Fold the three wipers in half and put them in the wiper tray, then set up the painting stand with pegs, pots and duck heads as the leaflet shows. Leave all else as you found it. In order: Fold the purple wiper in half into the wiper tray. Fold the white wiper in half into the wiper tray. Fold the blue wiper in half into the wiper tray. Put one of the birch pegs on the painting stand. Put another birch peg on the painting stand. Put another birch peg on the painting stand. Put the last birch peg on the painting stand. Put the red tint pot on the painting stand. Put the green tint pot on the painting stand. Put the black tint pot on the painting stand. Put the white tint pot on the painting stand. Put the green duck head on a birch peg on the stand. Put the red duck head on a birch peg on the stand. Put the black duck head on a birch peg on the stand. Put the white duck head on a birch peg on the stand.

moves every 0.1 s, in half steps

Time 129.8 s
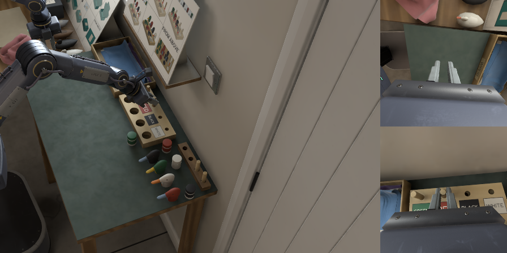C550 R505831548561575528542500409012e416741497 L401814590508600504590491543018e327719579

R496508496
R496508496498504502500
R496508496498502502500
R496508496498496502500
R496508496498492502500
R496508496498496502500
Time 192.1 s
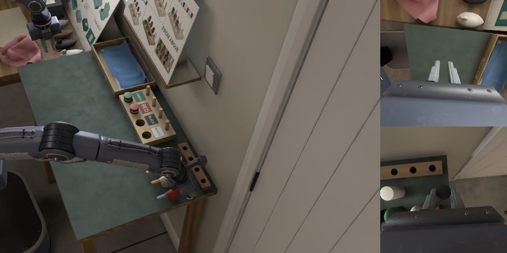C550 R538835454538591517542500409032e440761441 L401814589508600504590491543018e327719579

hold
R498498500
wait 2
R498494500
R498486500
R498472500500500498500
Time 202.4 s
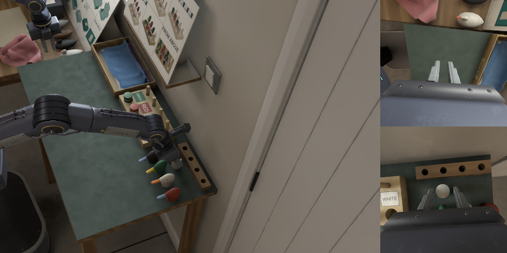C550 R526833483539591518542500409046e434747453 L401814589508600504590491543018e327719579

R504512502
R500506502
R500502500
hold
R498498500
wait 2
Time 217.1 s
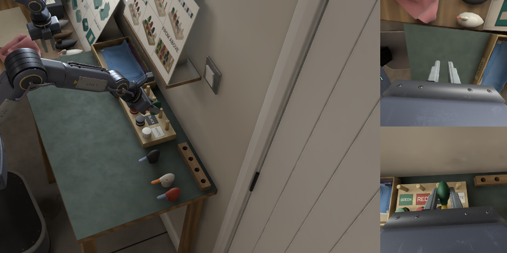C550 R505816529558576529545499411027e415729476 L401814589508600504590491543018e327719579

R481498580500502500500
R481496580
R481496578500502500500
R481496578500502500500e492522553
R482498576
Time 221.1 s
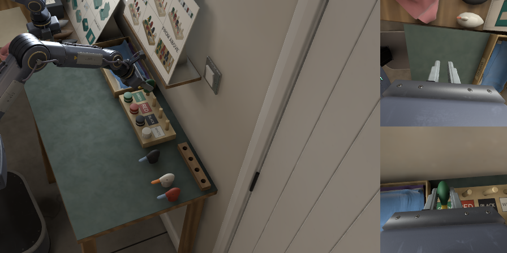C550 R498825562560576525542497409027e410741504 L401814590508600504590491543018e327719579

hold
hold
R498498498
hold
R500498498500500500514
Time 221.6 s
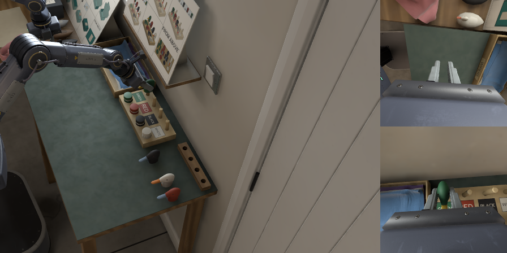C550 R498825562560576525542497409027e410741504 L401814590508600504590491543018e327719579

hold
hold
hold
hold
hold
R496496498
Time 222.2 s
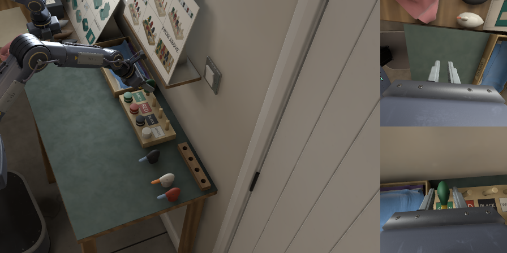C550 R498825562559576525542497409041e410741504 L401814590508600504590491543018e327719579

R492492497
R487484495
R481476492
R479468490
R477468487
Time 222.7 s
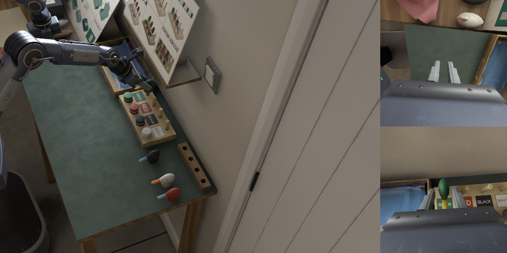C550 R495820560559576525542497409041e407737502 L401814590508600504590491543018e327719579

R479472488
R485478490
R490484495
hold
hold
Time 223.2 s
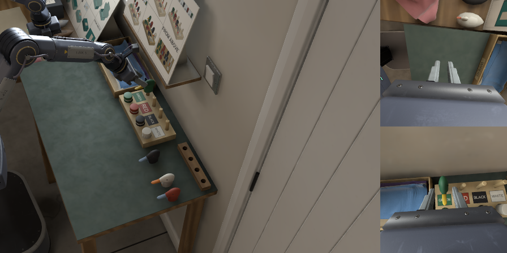C550 R492816559559576525542497409041e404733500 L401814590508600504590491543018e327719579

hold
R501500488
R503500474502500500500
R509500453
R513502433
R517504415502502502500
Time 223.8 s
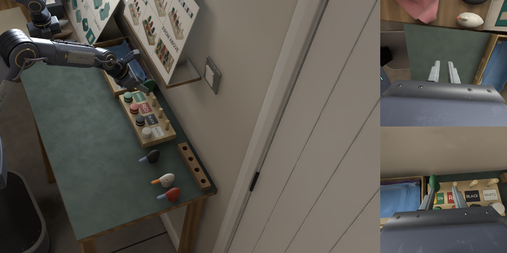C550 R494816550559576526542498409041e405731494 L401814590508600504590491543018e327719579

R521506402502504502500
R521506398
R521506398500502500500
R521504398500504500500
R523506400
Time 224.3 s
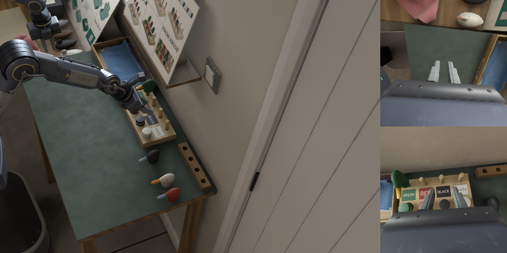C550 R499818524559576525540499408041e410726478 L401814589508600504590491543018e327719579

R523506396502502500500
R521506398502502500500
R520506404502504502500
R522508408
R522510410500502500500
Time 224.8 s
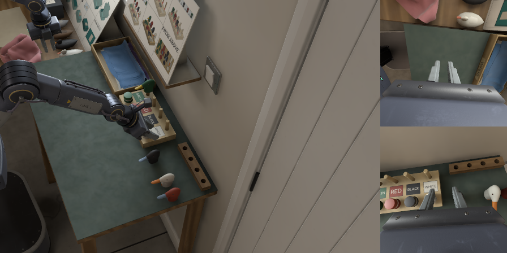C550 R505820499559577525537501407041e415727458 L401814589508600504590491543018e327719579

R520510408
R520510412500502500500
R522510408500504500500
R522512412
R522512410500504500500
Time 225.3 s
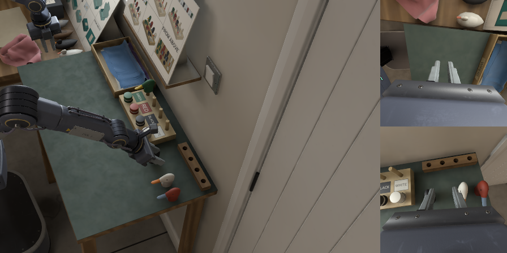C550 R511823475560577523535501406041e418731440 L401814589508600504590491543018e327719579

R520510412
R522510410
R521512416500502500500
R520514426
R520520450
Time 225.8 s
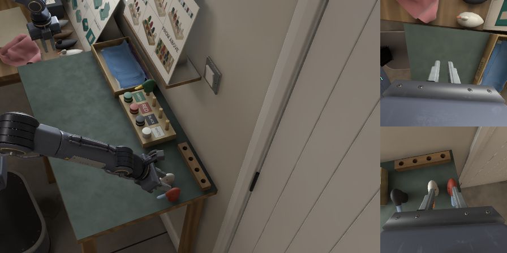C550 R517827453560577522534501406041e419738426 L401814589508600504590491543018e327719579

R517526472
R517528492
R516528500
R515526506
R513524507
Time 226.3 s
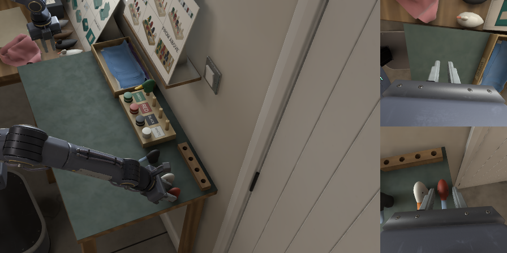C550 R522835450560577522534501406041e424745423 L401814589508600504590491543018e327719579

R511518505
R508514505
R506510503
R502504502
R500500502
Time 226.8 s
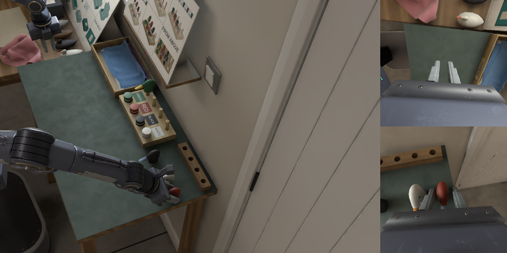C550 R525839451560577522534501406041e427748424 L401814589508600504590491543018e327719579

hold
R498498500
hold
R498498500500502500494
hold
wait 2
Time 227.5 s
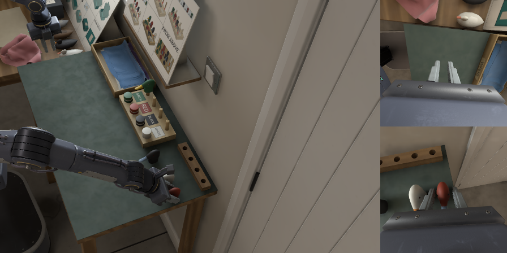C550 R525839451560577521533501406041e427748425 L401814589508600504590491543018e327719579

hold
R498498500500500498494
hold
R498498500500500500494
hold
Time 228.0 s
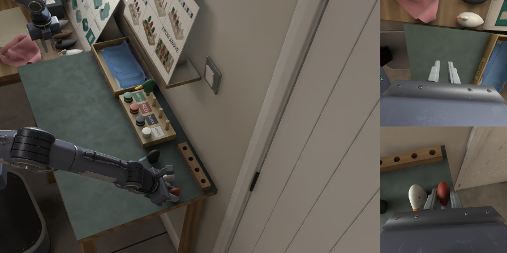C550 R525839451561577521533501406027e427748425 L401814589508600504590491543018e327719579

hold
hold
R498496500500500500494
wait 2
R498494502
R498488502
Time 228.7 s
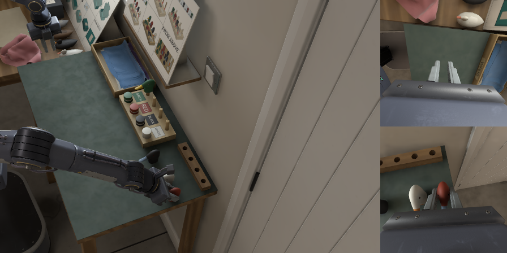C550 R525838451560577522533501406027e427748425 L401814589508600504590491543018e327719579

R496476502
R496466500
R498456500
R498450502
R495450510
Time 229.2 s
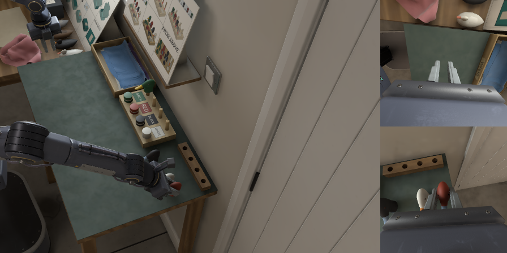C550 R525829451561577521533501405027e424743426 L401814589508600504590491543018e327719579

R494454521498498498500
R491466545
R487474565500498500500
R483480579500498500500
R481482584500496500500
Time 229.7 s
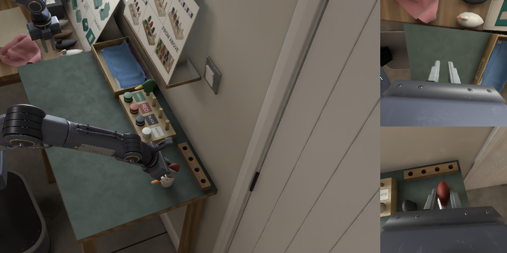C550 R522822466560576522535500406027e422737433 L401814589508600504590491543018e327719579

R482484589
R482484589500498500500
R482484589500496500500
R480484590
R480488588500498500500
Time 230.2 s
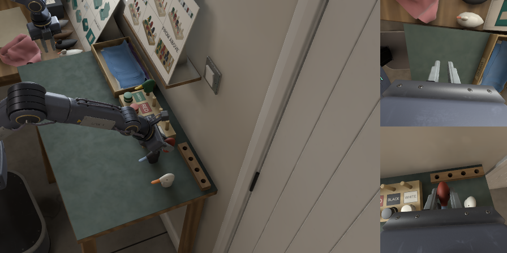C550 R518818489560577524537500407027e421732448 L401814589508600504590491543018e327719579

R481490584500498500500
R481492580500496500500
R481492578
R480496576
R480496576500498498500
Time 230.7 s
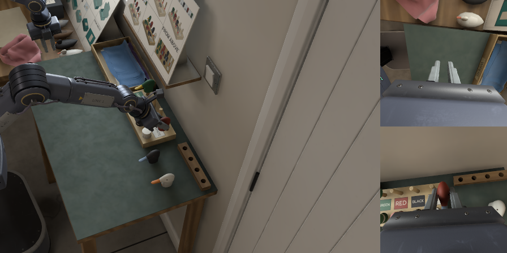C550 R513817510559577525539500408027e420731463 L401814589508600504590491543018e327719579

R480496576e497504548
R481496578500498500500e499506548
R479498578500498500500e497508550
R480498574500496500500e494510552
R480496576e492512551
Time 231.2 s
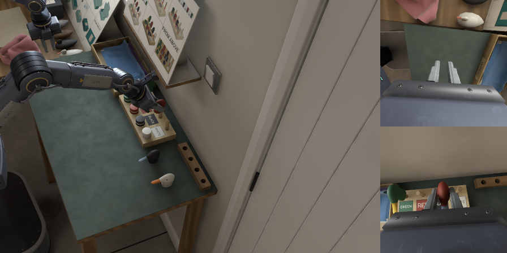C550 R509817531559577526541500409027e418732475 L401814589508600504590491543018e327719579

R480496576e494514552
R482498572500498500500
R483500563
R487504547
R491506529
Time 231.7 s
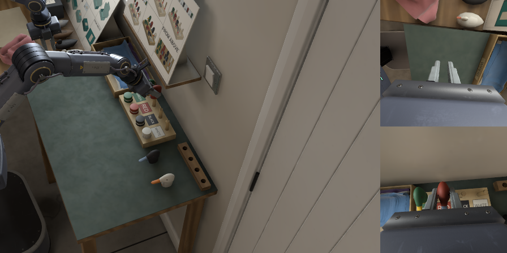C550 R505817547558577527542500409027e416735487 L401814590508600504590491543018e327719579

R497508514
R498510504
hold
R498502498
R498500498
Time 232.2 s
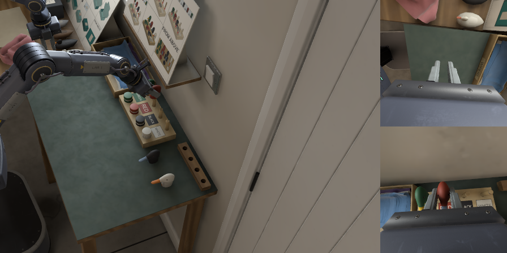C550 R505819548558577527542500409027e417736489 L401814589508600504590491543018e327719579

hold
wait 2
R500498498
R502498496
R502500496
hold
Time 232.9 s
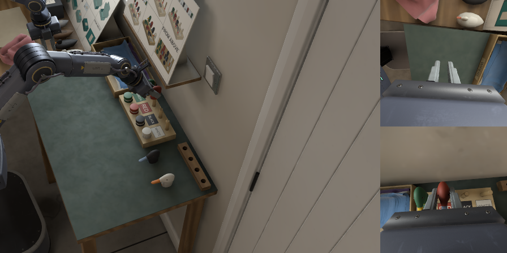C550 R505819548558577527542500409027e417737489 L401814589508600504590491543018e327719579

R498502500
R498502500
R498504498
R498502498
R498504498
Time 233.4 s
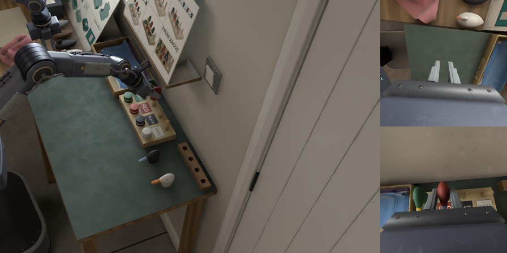C550 R505820548558577527542500409027e417737489 L401814589508600504590491543018e327719579

R498504500
R498504500
R498504498
R498506498
R498508498
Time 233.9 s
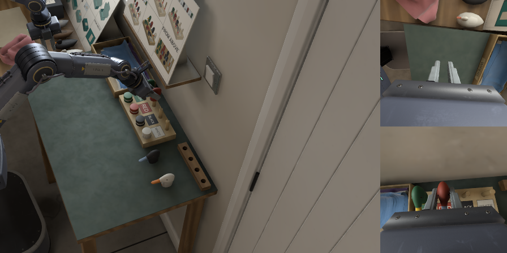C550 R505822548558577527542500409027e418738490 L401814589508600504590491543018e327719579

R498508498
R498508498
R498508500
R498508500
R498506500
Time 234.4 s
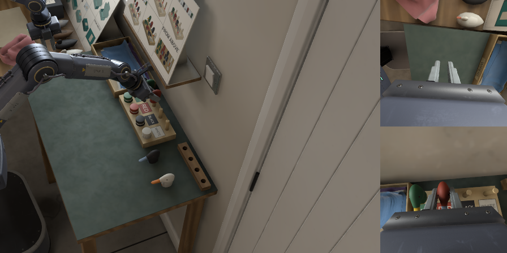C550 R505825548558577527542500409027e418739491 L401814589508600504590491543018e327719579

R498504498
R498504498
hold
R498502500
R498504500
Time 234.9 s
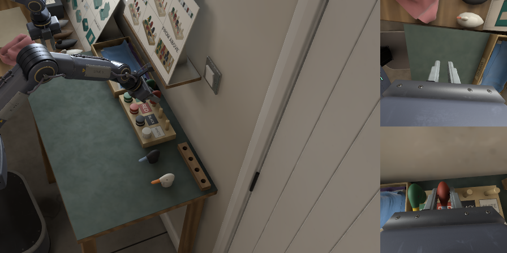C550 R505825548558577527542500409027e418739491 L401814589508600504590491543018e327719579

hold
hold
hold
R498504498500500500514
hold
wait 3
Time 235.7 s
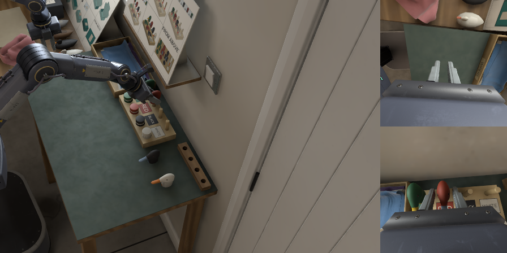C550 R505826548558577527542500409041e418739491 L401814590508600504590491543018e327719579

hold
R498494498
R496492498
R490486495
R485478492
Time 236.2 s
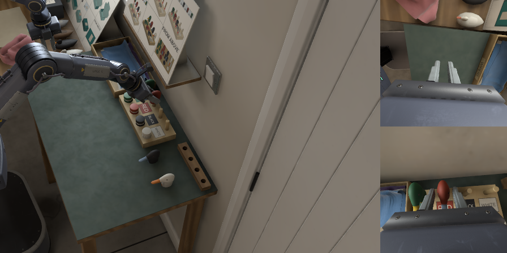C550 R504824547558576527542500409041e417738491 L401814590508600504590491543018e327719579

R479470490
R477468489
R477470489
R483476490
R487482493
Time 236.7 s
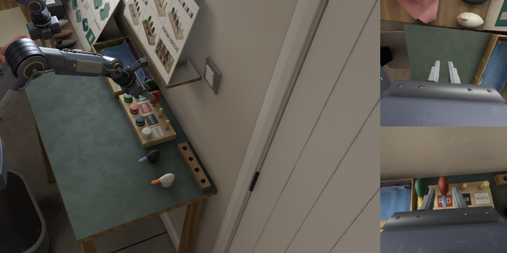C550 R499818545559576527542500409041e412732487 L401814589508600504590491543018e327719579

hold
R496496498
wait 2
R499500490
R499502476500498500500
R501502454
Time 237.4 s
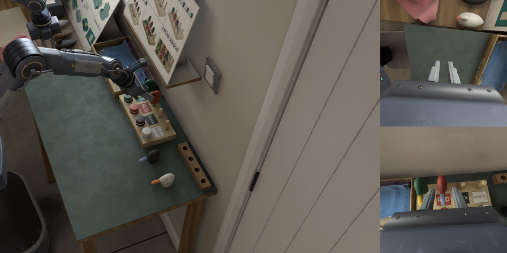C550 R499817543558577527543500410041e412731485 L401814590508600504590491543018e327719579

R501504434
R501506416500498500500
R502508406
R503510400502498500500
R501510401
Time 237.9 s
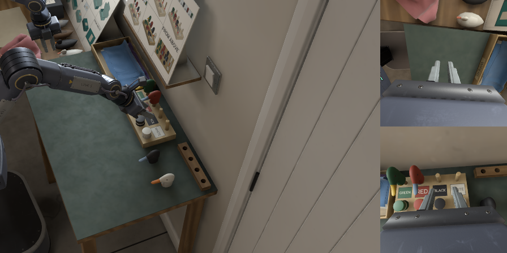C550 R499819521558576528544500410041e413727470 L401814589508600504590491543018e327719579

R500512403500498500500
R502516410500496500500
R502518412
R502518412500498500500
R503520418
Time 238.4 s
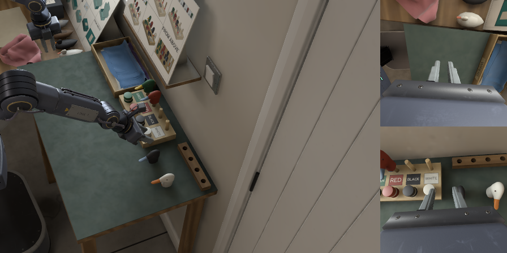C550 R500824497557576530546500411041e415727450 L401814589508600504590491543018e327719579

R504522430
R507526454500498500500
R511528477
R515530496
R513530505
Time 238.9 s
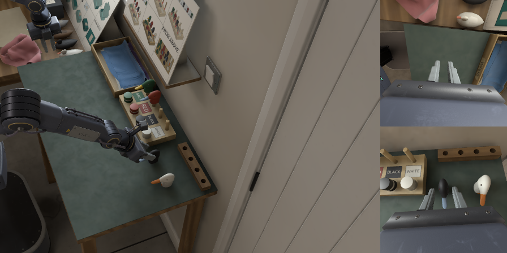C550 R503831487557576531547500412041e419732442 L401814589508600504590491543018e327719579

R513526507
R511522507
R510518505
R510516505
R506510505
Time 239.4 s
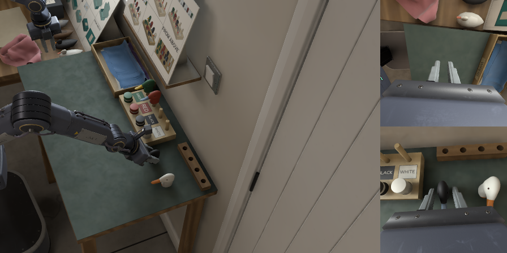C550 R506837488557576531547500412041e424736444 L401814589508600504590491543018e327719579

R502504502
R500500502
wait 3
R498498500500500500494
hold
hold
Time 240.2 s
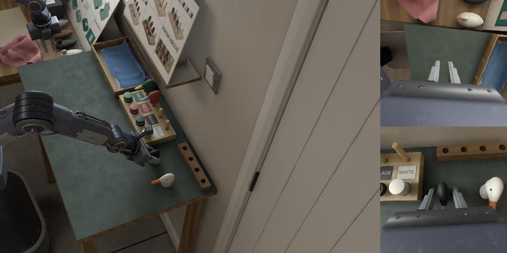C550 R507838489557576531547500412041e425737445 L401814589508600504590491543018e327719579

hold
R498498500500500500494
hold
R498498500500500500494
hold
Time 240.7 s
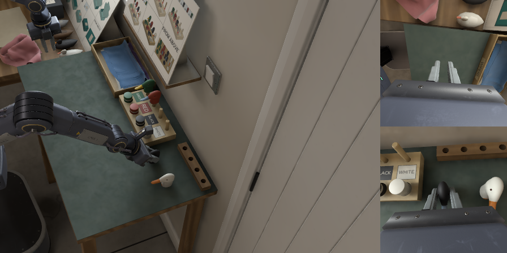C550 R507838489557577530547500412027e425737445 L401814589508600504590491543018e327719579

R498498500500500500494
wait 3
R500492500
R500486500
R498476498
R498466498
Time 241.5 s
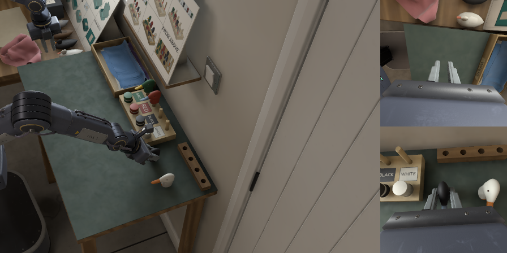C550 R507835489557577530547500412027e424736444 L401814589508600504590491543018e327719579

R498456500
R498452502
R499450508
R502454520500502500500
R505458543
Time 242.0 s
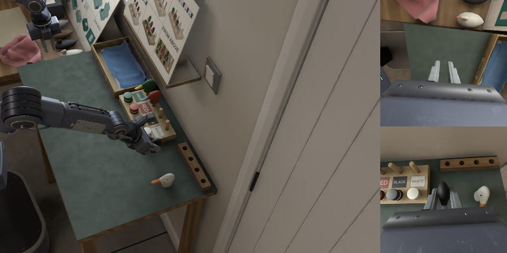C550 R507823492557577530547500411027e419731443 L401814589508600504590491543018e327719579

R507464563498502498500
R508470573498504498500
R510472579
R509476583500502500500
R508484579500502500500
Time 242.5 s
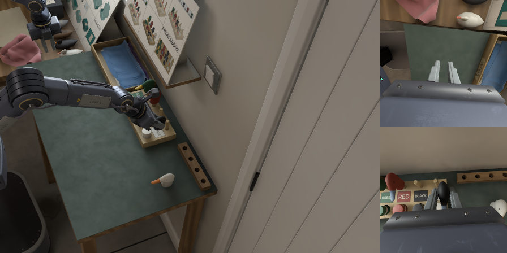C550 R510817512558577528544499410027e419730458 L401814589508600504590491543018e327719579

R506490579
R504494579502502498500
R502496573502504498500
R501498564
R501502548
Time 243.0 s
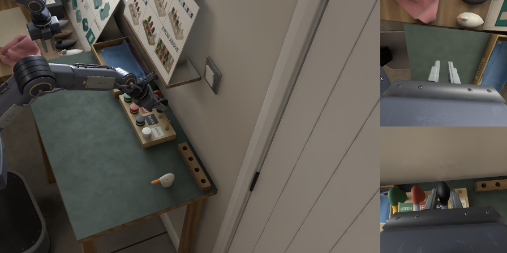C550 R511816531559576527542500409027e420733473 L401814589508600504590491543018e327719579

R501506528500500500500
R501508512
R500508504
R498506500
R498504498
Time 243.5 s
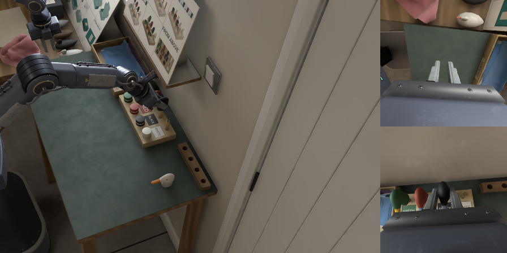C550 R512818534559576527542500409027e421736477 L401814589508600504590491543018e327719579

hold
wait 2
R496498500
R494500501
R494500503
R496500502
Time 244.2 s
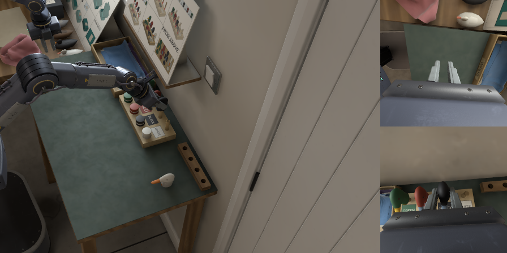C550 R511819534559576527542500409027e421735477 L401814589508600504590491543018e327719579

R498502500
hold
R498504498
hold
R498504500
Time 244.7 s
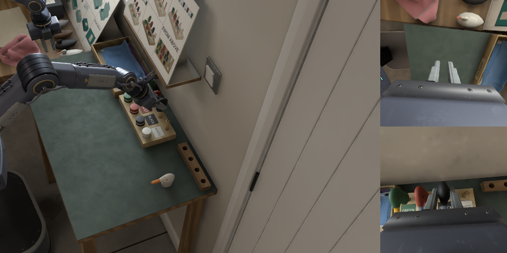C550 R511820534559576527542500409027e421736478 L401814589508600504590491543018e327719579

R500502500
R500504500
R498504498
R498506498
R498506500
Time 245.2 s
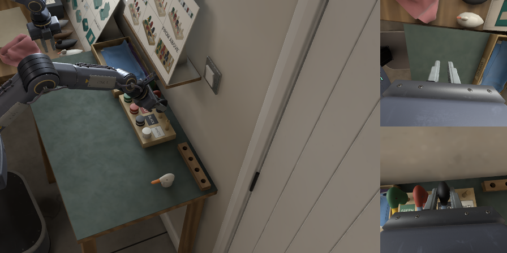C550 R511821534558576527542500409027e422736478 L401814589508600504590491543018e327719579

R498506498
R498506498
R498508498
R498510500
R498510500
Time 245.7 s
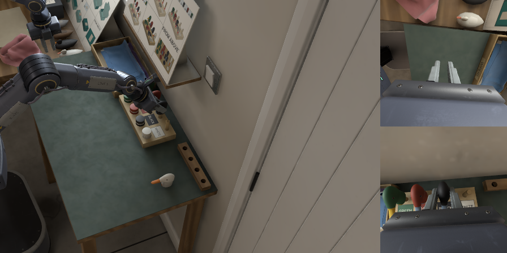C550 R511824534559576527542500409027e422737479 L401814589508600504590491543018e327719579

R498508500
hold
R498502498
R498504500
hold
R498506498500500502500
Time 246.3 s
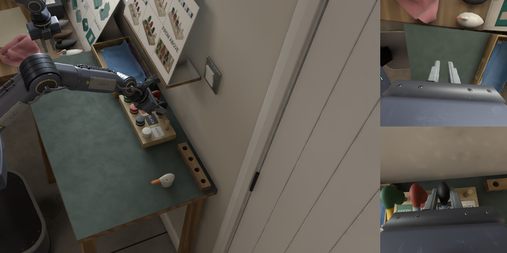C550 R511825534559576527542500409027e422738480 L401814589508600504590491543018e327719579

hold
hold
R498498500500500500500
hold
hold
hold
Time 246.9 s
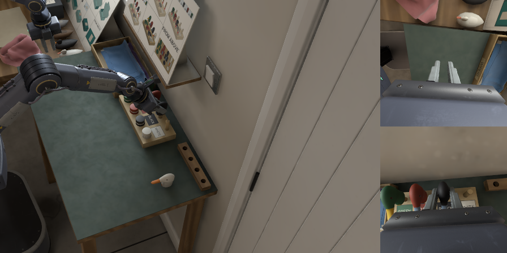C550 R511825534559576528542500409027e423738480 L401814589508600504590491543018e327719579

hold
hold
R498498498500500500514
hold
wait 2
R498498500
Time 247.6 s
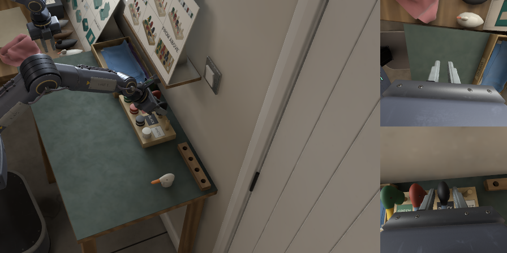C550 R511825534558576528542500409041e423738479 L401814589508600504590491543018e327719579

hold
hold
R494494497
R489488495
R483478492
